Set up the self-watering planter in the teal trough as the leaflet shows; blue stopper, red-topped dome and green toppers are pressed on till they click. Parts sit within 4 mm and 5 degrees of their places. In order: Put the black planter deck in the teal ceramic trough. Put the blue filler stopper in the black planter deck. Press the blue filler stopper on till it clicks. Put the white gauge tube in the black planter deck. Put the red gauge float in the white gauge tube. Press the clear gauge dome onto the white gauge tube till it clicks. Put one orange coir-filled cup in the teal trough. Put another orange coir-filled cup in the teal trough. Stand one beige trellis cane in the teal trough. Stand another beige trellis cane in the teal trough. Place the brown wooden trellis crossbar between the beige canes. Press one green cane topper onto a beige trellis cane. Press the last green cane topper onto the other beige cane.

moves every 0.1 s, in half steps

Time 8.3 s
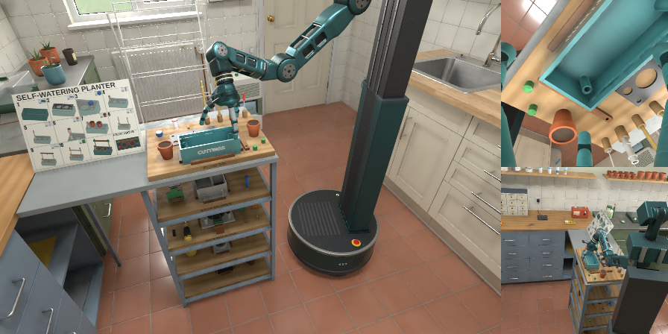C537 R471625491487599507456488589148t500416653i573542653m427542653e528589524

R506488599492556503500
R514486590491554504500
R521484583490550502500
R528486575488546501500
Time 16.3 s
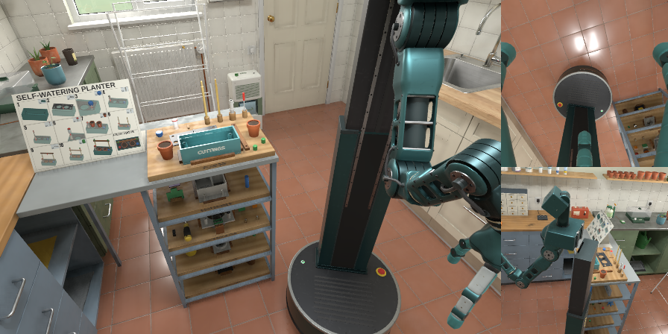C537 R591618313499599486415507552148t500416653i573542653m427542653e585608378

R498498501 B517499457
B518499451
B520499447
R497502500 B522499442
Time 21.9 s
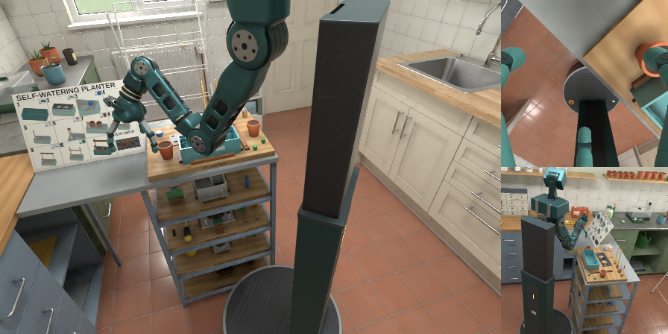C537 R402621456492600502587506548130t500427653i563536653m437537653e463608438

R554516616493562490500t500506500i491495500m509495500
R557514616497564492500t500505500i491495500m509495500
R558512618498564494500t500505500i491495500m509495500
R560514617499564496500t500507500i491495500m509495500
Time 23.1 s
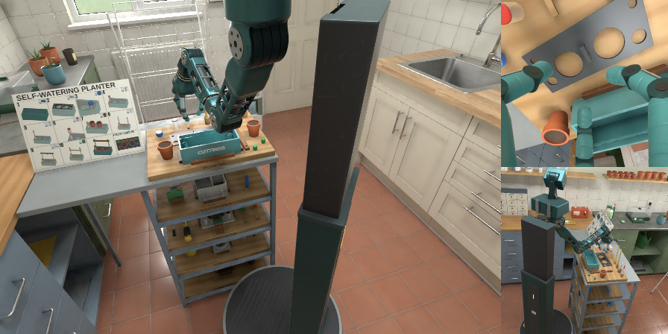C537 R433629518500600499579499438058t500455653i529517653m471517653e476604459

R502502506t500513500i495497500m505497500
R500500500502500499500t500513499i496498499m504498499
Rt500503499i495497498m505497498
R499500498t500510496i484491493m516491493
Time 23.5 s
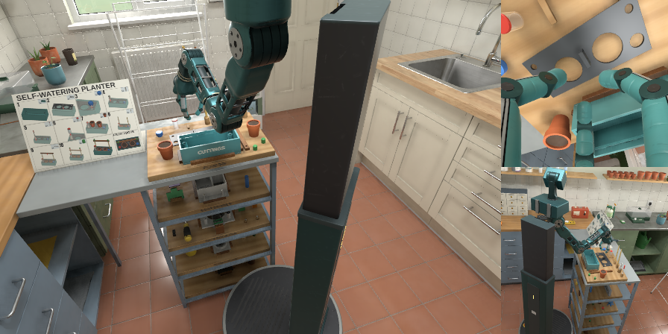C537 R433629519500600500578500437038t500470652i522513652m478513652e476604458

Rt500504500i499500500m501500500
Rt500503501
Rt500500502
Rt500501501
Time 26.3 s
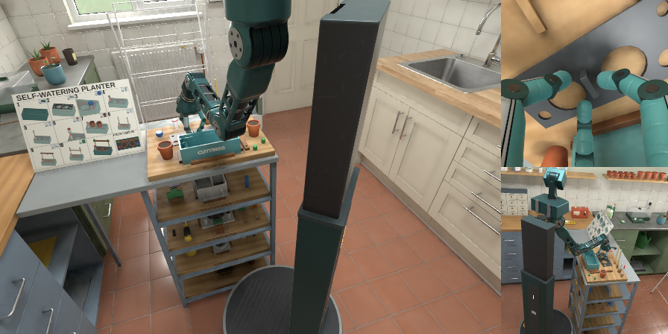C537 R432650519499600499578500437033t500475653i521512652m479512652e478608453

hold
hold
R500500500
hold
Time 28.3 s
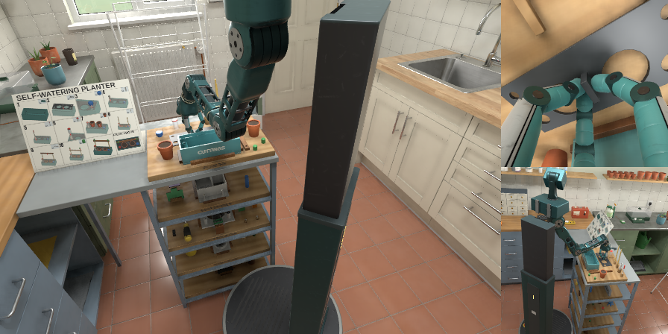C537 R432651519499600499578500437004t500493653i515509652m494504653e479608453

R500492500i489494494m513493492
R500472500t500511494i488493494m514492491
R502446496t500512494i487492493m515492491
R511418480t500513493i486492493m516491490
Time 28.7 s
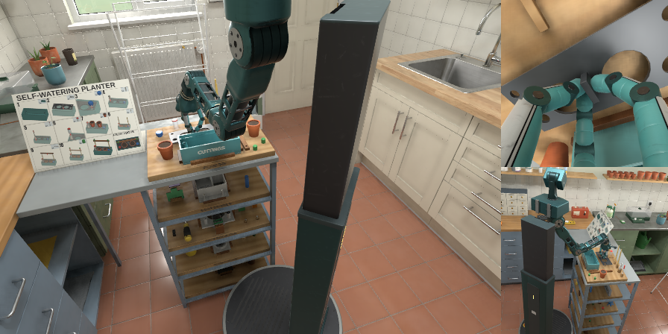C537 R432646519499600499578500437004t500494652i515508652m494504652e478607454

R525402458500500497500i485491492m517490489
R539404434t500514492i484491491m518490488
R550420414t500515491i483490490m518489487
R558446401499502498500t500516491i482490489m519489486
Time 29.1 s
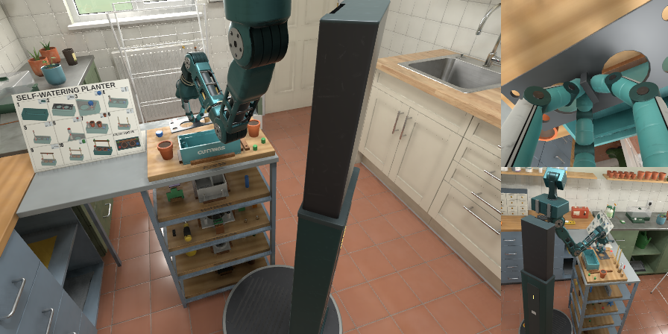C537 R439627507500600501578501437003t500494652i514508652m494503653e480610450

R560474397498504497500t500517490i481489489m520488485
R555506408499508498500i480489488m521488484
R544530430499512498500t500518489i480488487m522487483
R526538457497510500500t500519488i479488486m523487482
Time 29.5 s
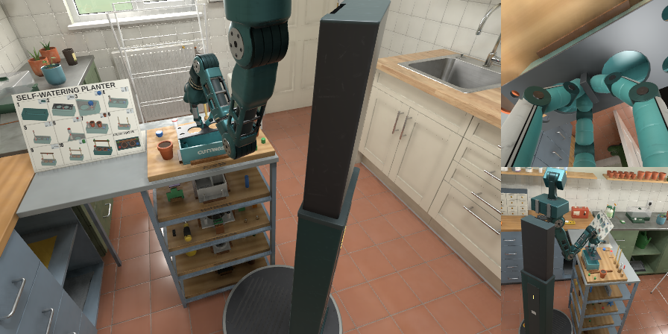C537 R450627489500600501574501433003t500494652i514508652m494503652e487617438

R509532479497506500500i478487485m524486481
R503520493t500520487i477487484m525486480
R499508498t500521487i476486484
Rt500522486i475486483m526485478
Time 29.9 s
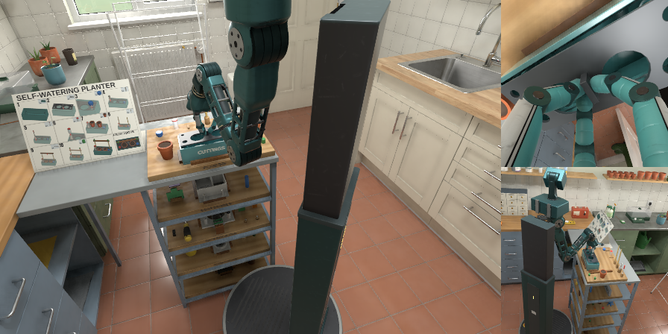C537 R452631487501600500572500431002t500494652i514508651m494503652e490618433

Rt500522485i474485482m527484477
Rt500523484i474485481m528484476
Rt500524484i473484480m529483475
Rt500524483i472484479m529483474
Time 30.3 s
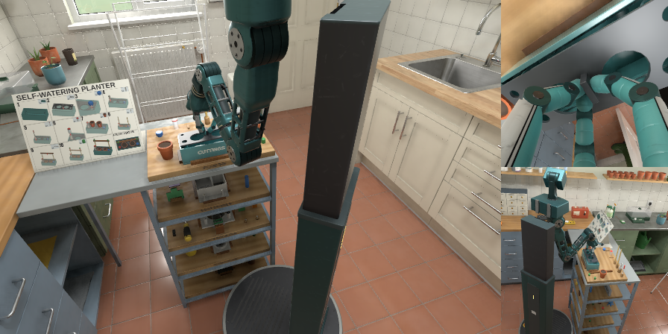C537 R451631487501600500572500431002t500494652i514508651m494503652e490618433

Rt500525483i471483478m530483473
R500500500502500503500t500526482m531482472
R503500500507498510500i470483476m532482471
R503500500509498513500t500527481i469482476m532481470
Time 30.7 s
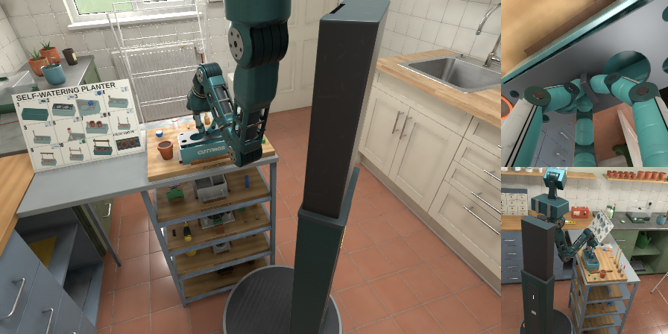C537 R451631487498600502572503431002t500495652i514508651m494503652e491619432

R503498500511498512500
R503502500510498510500
R502510499
R502512499
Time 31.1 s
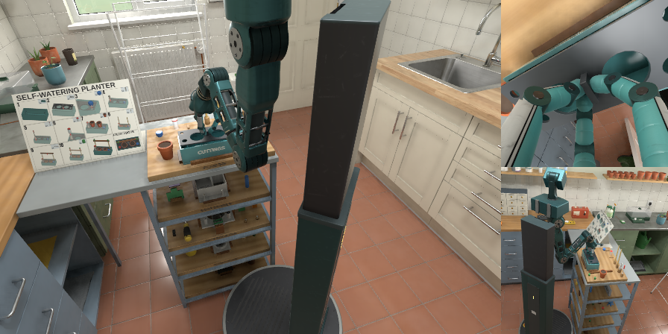C537 R452632487490599508573512433002t500495652i513508651m494503652e494620427

R505506497
R504504499495500496500
R501510502489500491500
R498514504485500489500
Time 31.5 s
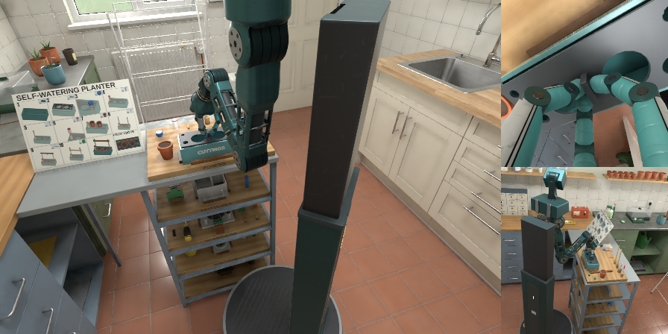C537 R452634487493600504573508432002t500495652i513508651m494503652e494620428

R495516503
R497514502
R499510498
R502504499
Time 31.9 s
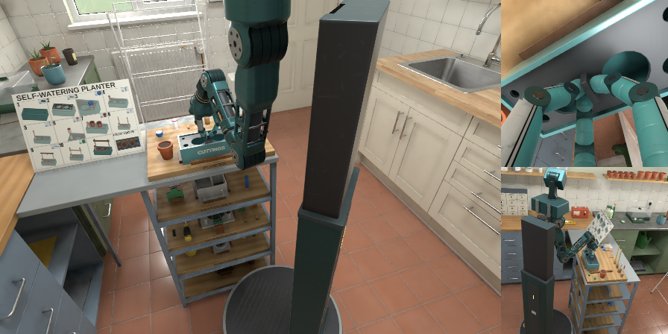C537 R452637487496600500573503432002t500495652i513508651m494503652e493619430

hold
hold
hold
hold
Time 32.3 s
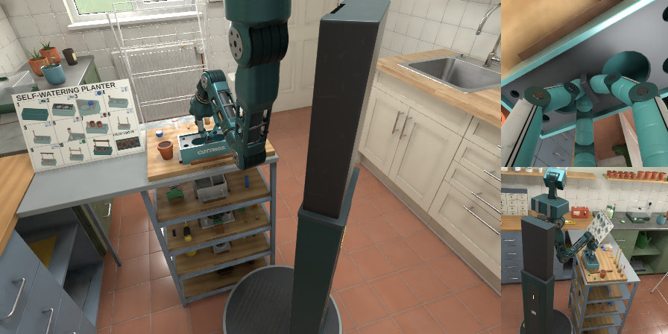C537 R452637487496600500573503432002t500495652i513508651m494503652e493619429

hold
hold
Rt500526482i470483477m531482472
Rt500513493i484491491m517490489
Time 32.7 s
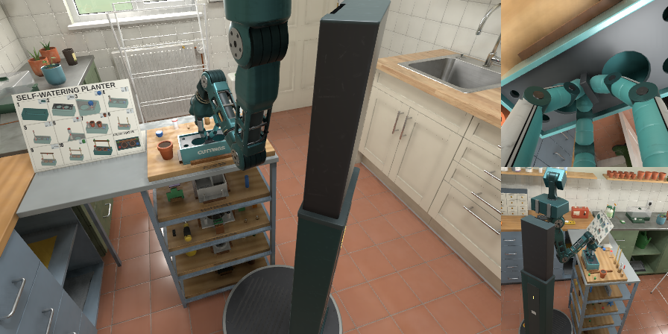C537 R452637487496600500573503432002t500495652i513508651m494503652e493619429

Rt500499500i499500500m501500500
Ri501500500m499500500
Rt500499499i501501499m499501499
R500500500t500499499i501500499m499501499
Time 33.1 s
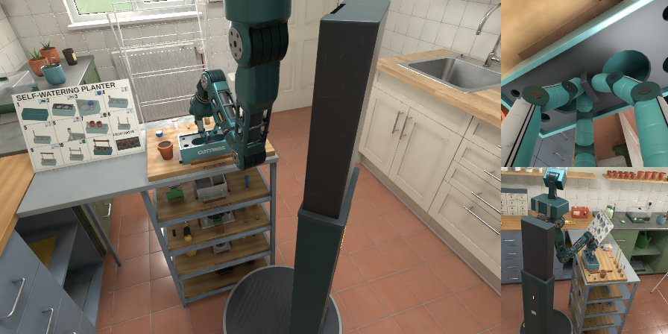C537 R452637487496600500573503432007t500492653i516509652m492504653e493619429

R500496500t500497499i502501499m498501499
R500478500t500489500i508505500m491505500
R495460506t500482500i514508500m486508500
R467468540500494497500t500480500i516509501m483510500
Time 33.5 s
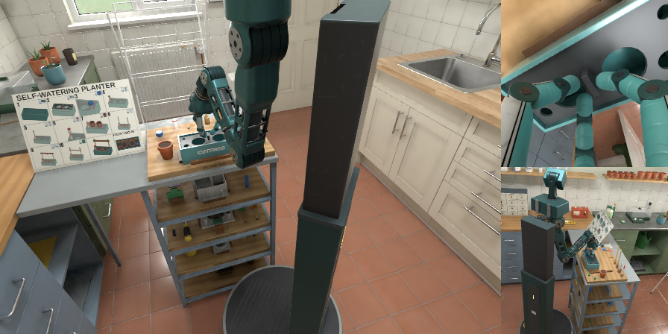C537 R452633488496600500573503432024t500482652i523513651m485508652e491619432

R432486574500486497500t500487500i510506501
R400502584499484498500i504502501
R383508577499486498500i499499501
R376516567500490500500i497498500
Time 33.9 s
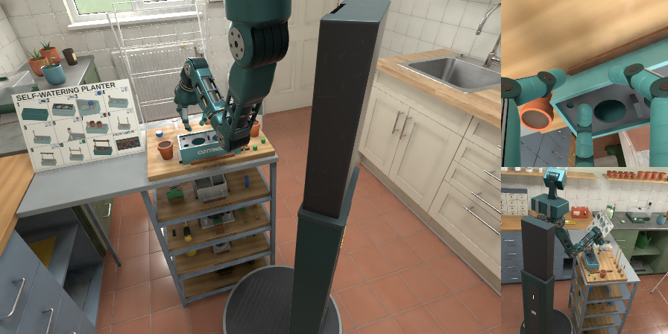C537 R434632503498600499579501439049t500469652i532518653m473515652e479611447

R375522563503492500500i496498500
R377528562503494500500i496498500
R379530560503496500500
R393532556503498500500
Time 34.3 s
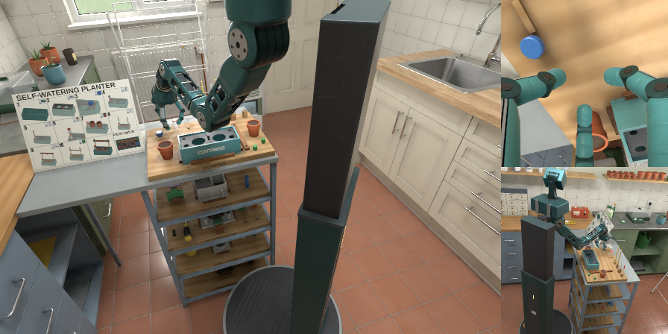C537 R409637515500600499582499443046t500469652i528516653m473516652e464598458

R408532547503498500500
R437530532
R465524517
R486516508
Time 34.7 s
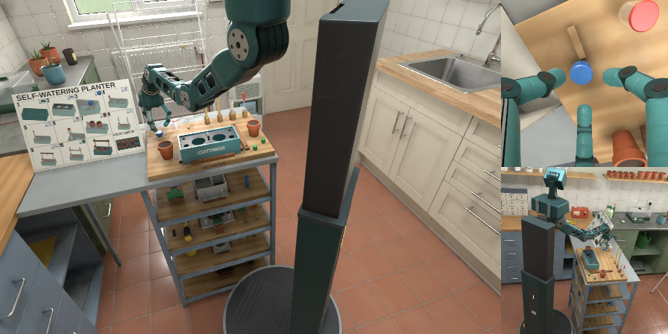C537 R395643522500600499583499444046t500469652i527516653m473516652e454586464

hold
hold
hold
hold
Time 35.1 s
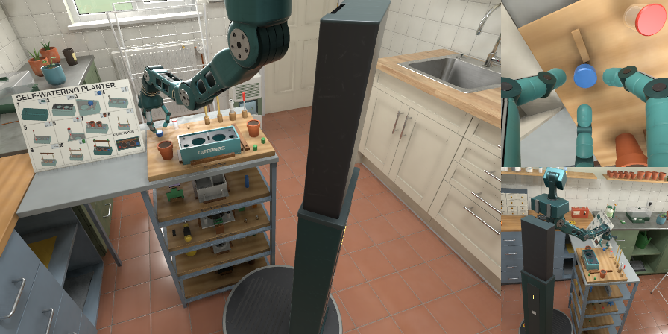C537 R394644522500600500583500444046t500469652i527516653m473516652e454585464

hold
R502516499
R500532497
R500538497
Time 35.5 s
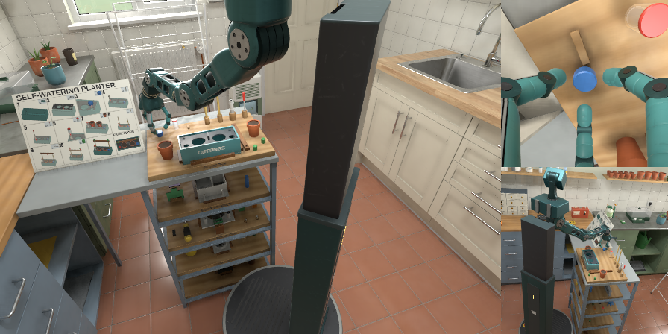C537 R394647522500600500583500444046t500469652i527516653m473516652e454585464

R500530500502498499500
R500516500
hold
hold
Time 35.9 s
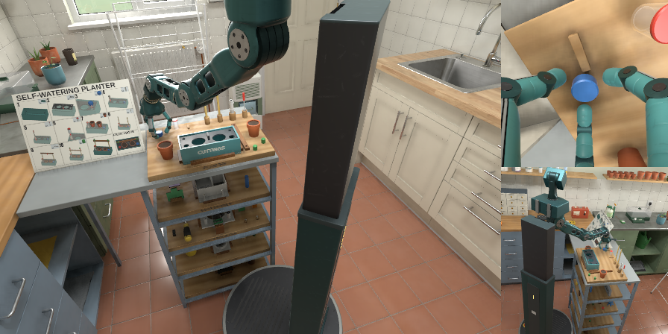C537 R394651522500600500583500444046t500469652i527516653m473516652e454585464

R500500500
hold
hold
hold
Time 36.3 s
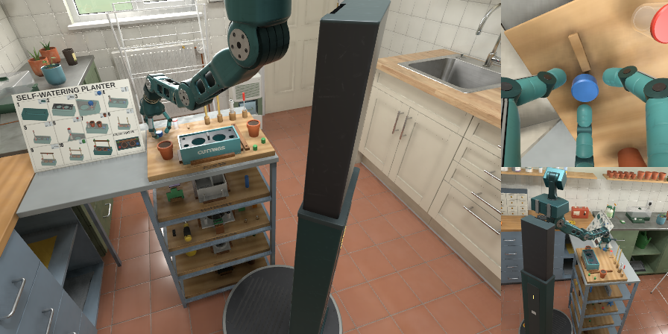C537 R394651522500600500583500444046t500469652i527516653m473516652e454585464

hold
Ri499499500
Rt500504501i495497500m503498501
hold
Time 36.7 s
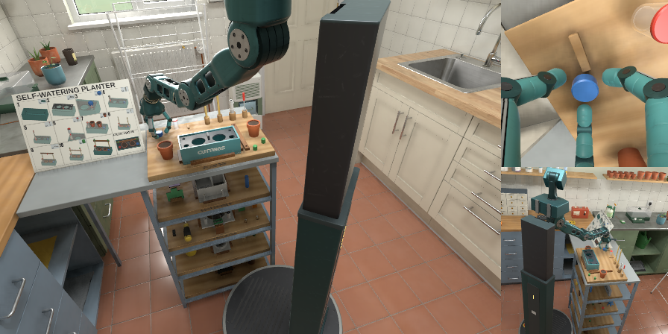C537 R394651522500600500583500444044t500469652i526515653m473515652e454585464

Rt500505500i495497500m504498500
Rt500506500i495497500m505497500
Rt500506500i495497500m505497500
Rt500505500i495497500m504497500
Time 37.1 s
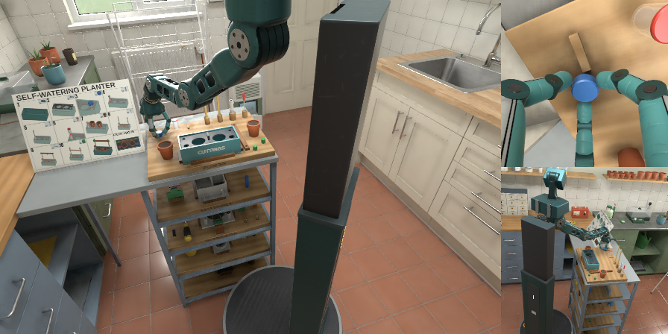C537 R394651522500600500583500444031t500477653i520511653m479512653e454585464

Rt500506500i495497500m505497500
Rt500501500i499499500m505497500
Rt500505498i493496497m506496497
Rt500511495i486492492m513492493
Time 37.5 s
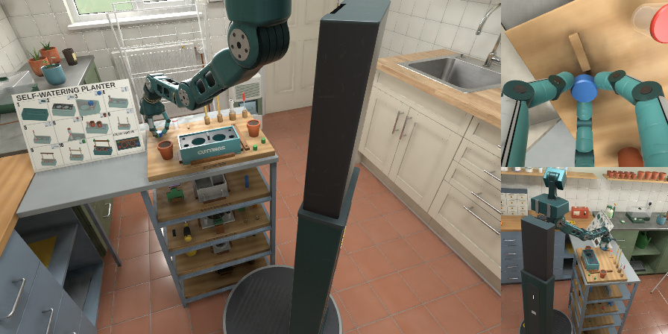C537 R394651522500600500583500444027t500478653i518511653m481511653e454585464

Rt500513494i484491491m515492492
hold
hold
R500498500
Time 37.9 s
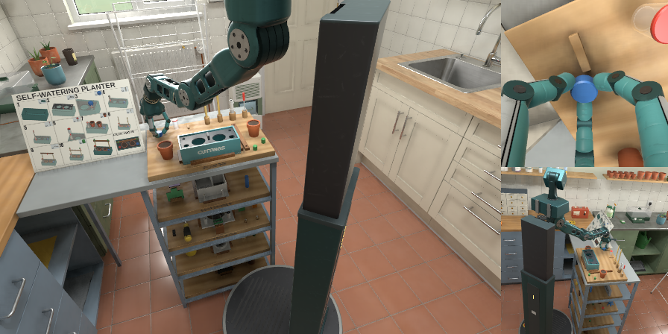C537 R394651522500600500583500444024t500480653i517510652m482511653e454585464

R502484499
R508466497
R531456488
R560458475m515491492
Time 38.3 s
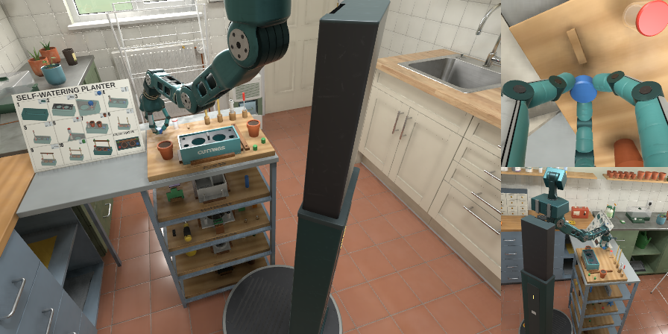C537 R396645521500600501583500444024t500479653i516509652m481511653e456589463

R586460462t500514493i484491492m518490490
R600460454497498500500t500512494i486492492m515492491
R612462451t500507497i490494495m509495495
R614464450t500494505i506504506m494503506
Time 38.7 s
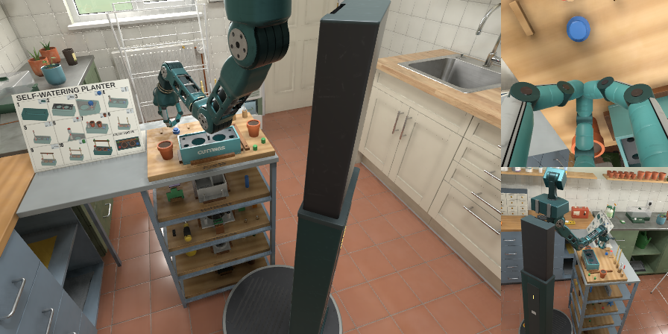C537 R416637513499600501584501445000t500491647i505503647m493504647e469603455

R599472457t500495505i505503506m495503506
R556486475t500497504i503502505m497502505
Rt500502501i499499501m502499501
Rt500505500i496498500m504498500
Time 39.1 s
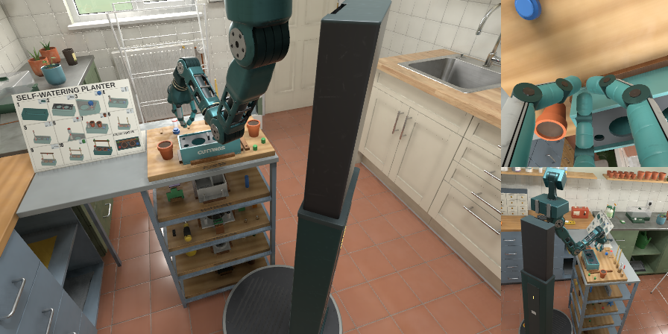C537 R429633507499600500584501445007t500487652i509505653m489506653e477609450

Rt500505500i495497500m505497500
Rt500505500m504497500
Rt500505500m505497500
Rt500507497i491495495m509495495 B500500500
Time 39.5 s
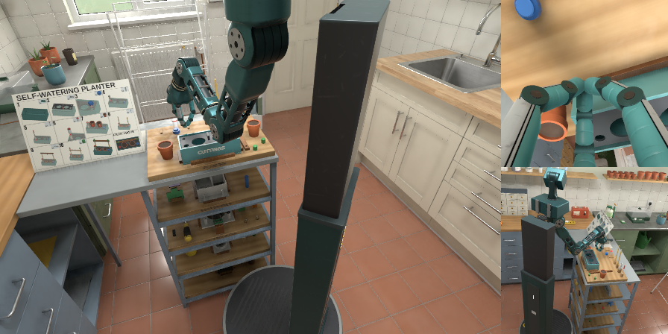C537 R429633507500600500584500445000t500492653i507504654m492504654e476608451

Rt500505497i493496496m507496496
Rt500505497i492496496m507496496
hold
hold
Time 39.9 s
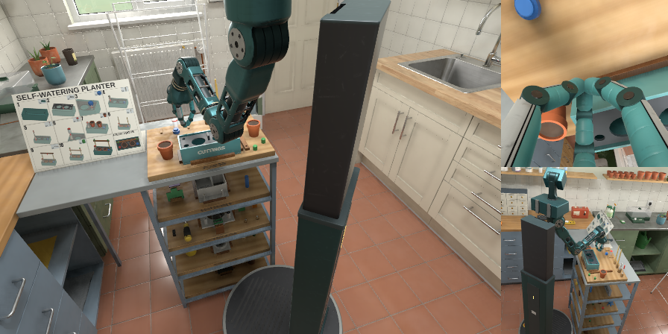C537 R429633507500600500584500445000t500492653i506504654m493504653e476608451

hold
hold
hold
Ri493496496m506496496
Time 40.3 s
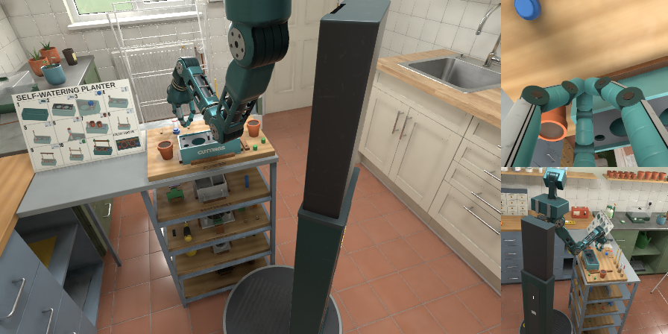C537 R429633507500600500584500445000t500492653i506504654m493504653e476608451

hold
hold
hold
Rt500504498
